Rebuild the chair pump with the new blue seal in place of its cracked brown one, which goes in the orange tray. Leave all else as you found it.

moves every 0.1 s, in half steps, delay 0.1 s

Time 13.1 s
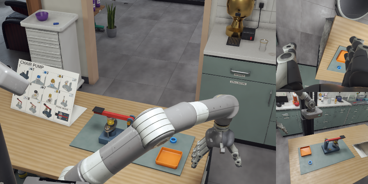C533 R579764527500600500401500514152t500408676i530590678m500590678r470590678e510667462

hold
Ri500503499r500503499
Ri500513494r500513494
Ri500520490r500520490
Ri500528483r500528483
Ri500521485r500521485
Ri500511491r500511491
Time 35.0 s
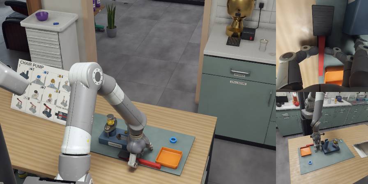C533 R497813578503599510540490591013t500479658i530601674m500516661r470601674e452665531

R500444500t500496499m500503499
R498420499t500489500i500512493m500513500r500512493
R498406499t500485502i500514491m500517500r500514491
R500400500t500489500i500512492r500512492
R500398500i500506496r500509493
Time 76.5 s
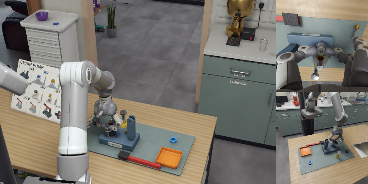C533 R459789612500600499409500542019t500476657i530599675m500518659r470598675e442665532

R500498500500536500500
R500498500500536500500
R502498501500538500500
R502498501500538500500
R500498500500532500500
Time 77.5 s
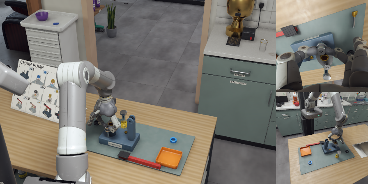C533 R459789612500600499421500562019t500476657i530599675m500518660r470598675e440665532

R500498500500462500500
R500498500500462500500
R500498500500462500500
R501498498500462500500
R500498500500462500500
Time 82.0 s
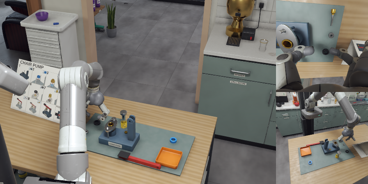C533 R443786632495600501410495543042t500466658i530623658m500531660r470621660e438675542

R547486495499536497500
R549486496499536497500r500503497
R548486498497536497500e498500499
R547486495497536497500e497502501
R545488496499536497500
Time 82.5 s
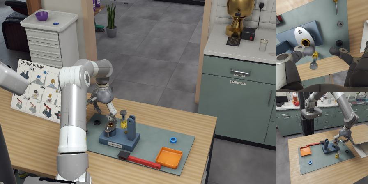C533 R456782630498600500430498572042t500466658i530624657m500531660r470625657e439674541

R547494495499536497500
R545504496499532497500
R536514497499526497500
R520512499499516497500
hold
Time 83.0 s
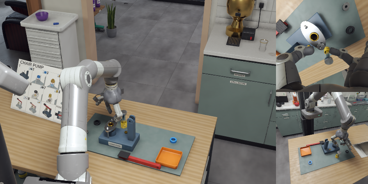C533 R466784630500600500452500588042t500466658i530624657m500531660r470625657e440676542

hold
hold
R501516498t500506500m500495500
R501532498
R500532500m500495500
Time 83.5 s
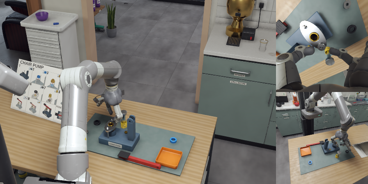C533 R466787629500600500452501588035t500470658i530624657m500528660r470625657e440677543

R500522500t500504500m500495500
R500510500m500495500
Rt500503500m500495500
Rt500503500m500495500
Rt500500499m500495500
Rt500503498i500499501m500494497r500499501
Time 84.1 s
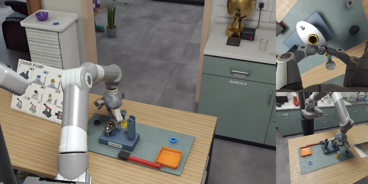C533 R466790630500600500452500588024t500474658i530624657m500521660r470625657e441678544

Rt500511494i500495504m500481489r500494505
Rt500520489i500493506m500471480r500493506
R501498498500496500500t500521488i500492506m500468478r500492506
R501498498500482500500t500522488i500492506m500467478r500492506
R500496500500470500500i500492506r500492506
R500496500500464500500i500492505m500468479r500492505
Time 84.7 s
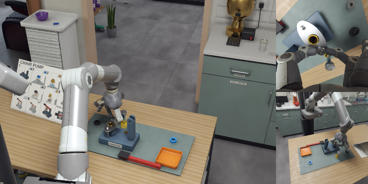C533 R466790629500600500447501585019t500476657i530616664m500518658r470616664e441678544

R500498500500462500500i500492505r500492505
R501498498500462500500i500492505r500492505
R501498498500462500500t500521488i500492505r500492505
R501498498500462500500i500492504r500492505
R499498497500462500500i500491504r500492504
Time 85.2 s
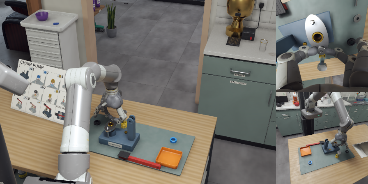C533 R466790629501600500420501560018t500477657i530604672m500518658r470604672e444677544

R499498497500462500500
R499498497500460500500e506500500
R501498498500460500500r500498501
R499498497500462500500
R499498497500462500500
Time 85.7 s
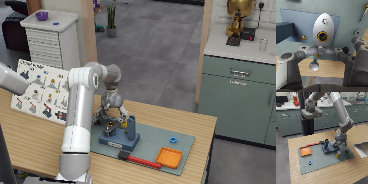C533 R466790629501600500403501524018t500477657i530595676m500518658r470596676e448676543

R499498497500462500500
R499498497500462500500
R501498498500466500500
R499498497500480500500
R498498499500492500500
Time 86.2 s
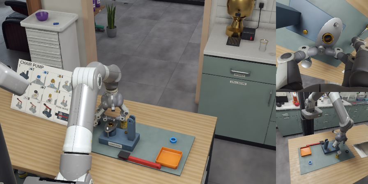C533 R466790629500600500400500491018t500477657i530595676m500518658r470595676e450676542

hold
hold
R498498499500502500500t500516491m500475486
Rt500506497m500490496
Rt500499500m500499500
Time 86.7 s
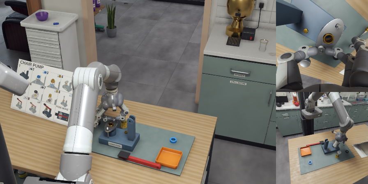C533 R466790629500600500401500488018t500477657i530595676m500518659r470595676e451676542

Rt500498500m500501500
Rt500497499m500502499
R501500498t500498499m500502499
Ri500502499m500503500r500502499
Rt500499500
hold
Rt500501500i500507497m500501500r500507496
R500498500500502500500t500501501i500514492m500502501r500516491
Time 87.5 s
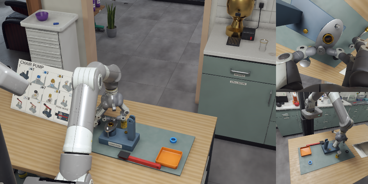C533 R466790629500600500401500488027t500472657i530598674m500522659r470598675e451676542

R500492500500514500500i500516490r500519488
R502490501500526500500i500515491r500518488
R513492505500532500500
R521498506500532500500i500508495r500507494
R515500489500520500500i500506495r500504496
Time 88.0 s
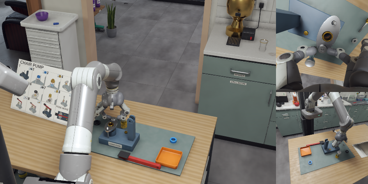C533 R468788630500600500401500512029t500473658i530619662m500526660r470620660e450676542

R509500467i500505496m500499500
R513502462
R515504472i500504496m500497500
R477502493i500502498
R437500512i500502498
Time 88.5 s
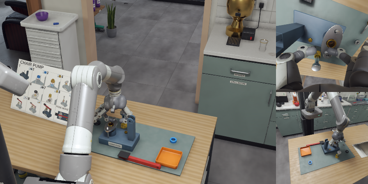C533 R468788623500600500401500514028t500473658i530622660m500524660r470623658e450672539

R454498523i500502498r500501500
R498500527i500504496e493520519
R514502540
R502502550t500502499i500503497
R486502540t500503499i500503497
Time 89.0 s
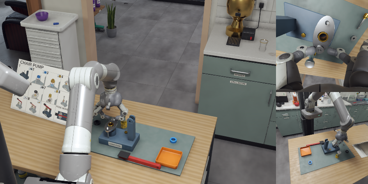C533 R465788630501600500401501515030t500471658i530621660m500524660r470624657e447676542

R484502524t500504499
R521500506t500505498i500503497
R558500490t500505498
R543500478t500502499i500503497
R501500470t500500501i500503497r500500499
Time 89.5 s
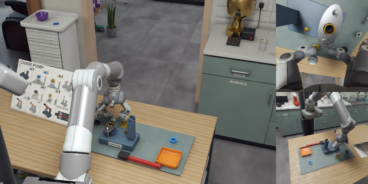C533 R471788633500600500401500514028t500474657i530619662m500526661r470624658e451679544

R485502457t500499501i500503497
R496502449i500506494m500497499r500502498
R514500460500500500500t500499500i500507494m500496499r500503497
R514502475m500496498r500503497
R474500494i500504497m500496498r500505496
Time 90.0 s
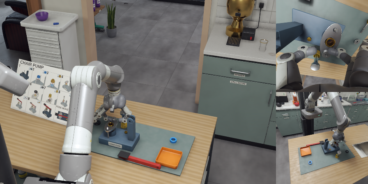C533 R470788623500600500401500515028t500474658i530622660m500525660r470620661e450672539

R438500510i500503497r500503497
R457500522m500500501
R498500527m500501501r500504496
R514500540r500503497
R505502552r500503497
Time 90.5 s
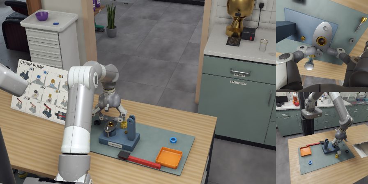C533 R464788627501600500401501515029t500471659i530625657m500524660r470620661e447674540

R488502542t500503499
R483502526r500503497
R521502506t500505498r500506494
R558500489t500505498e520498497
R543498478t500502499
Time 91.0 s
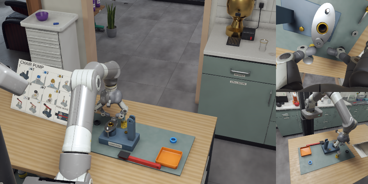C533 R469788634501600500401501514027t500474657i530625657m500524660r470618662e450680545

R500498472t500499500
R486502458
R498502452m500497499
R514500460m500496499
R515502474
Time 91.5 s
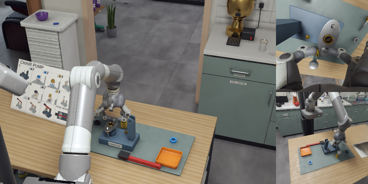C533 R468788625500600500401500515031t500473657i530625657m500528661r470619662e449674541

R475500492m500496498
R438500510m500497499
R457500522m500501500
R500500528
R514500540r500503497
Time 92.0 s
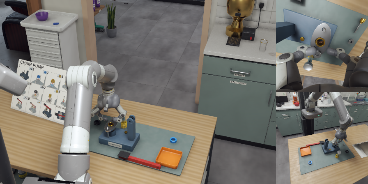C533 R462788625501600499401501515028t500472658i530625657m500523659r470619662e447673540

R504502551t500502500
R486502540t500503500r500503497
R482502525r500503497
R501500509t500505499
R525500497t500505498r500505496
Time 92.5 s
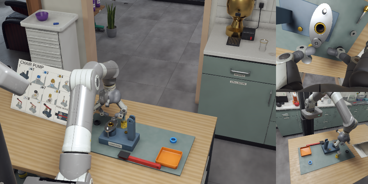C533 R463788635500600500401500514030t500471659i530625657m500524660r470616664e447680545

R526500495
R512500498t500500499
Rt500499500r500505496
Rr500504496
R504500500
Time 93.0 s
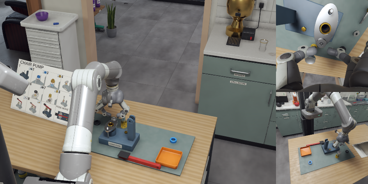C533 R466788634500600500401500514027t500474658i530625657m500524660r470621660e449680545

R520500497r500504496
R531500493r500503497
R515500484
R491498473
R484500459r500503497
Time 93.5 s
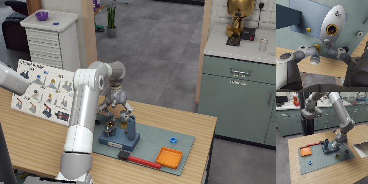C533 R470788633500600500401500515030t500474658i530625657m500527660r470620661e451679544

R498500452m500497499
R514500460m500496499r500503497
R515502474m500495499r500503497
R477500493r500503497
R440500511r500503497e465502506
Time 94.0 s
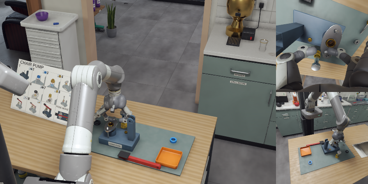C533 R470788623500600500401500515027t500474658i530625657m500524660r470617663e451672539

R457500522m500500501
R497500529m500501500r500505496
R514500542r500506495
R504500551m500501500r500505496
R486502540t500503499r500505496
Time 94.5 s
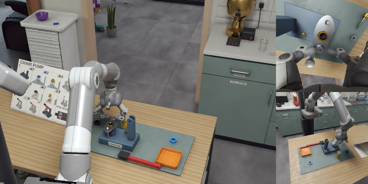C533 R465788632500600500401500515030t500471658i530625657m500524660r470619662e447677544

R483502526r500505496
R521502506t500505498r500505496
R558500489
R544498476t500502500
R503498471t500500501r500502498
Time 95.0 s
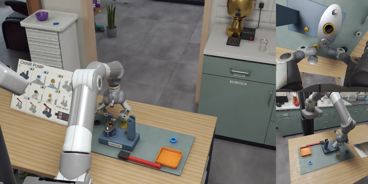C533 R470788633500600500401500514028t500474657i530625657m500526661r470623659e451679544

R486502460
R496502451t500499500
R514500460m500496499
R515500474
R474500494m500495498
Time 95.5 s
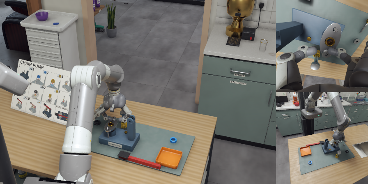C533 R470788623500600500401500514028t500474658i530625657m500526661r470623659e450672538

R438500510
R457500522m500500499
R499500530m500502501
R514502542
R504502551
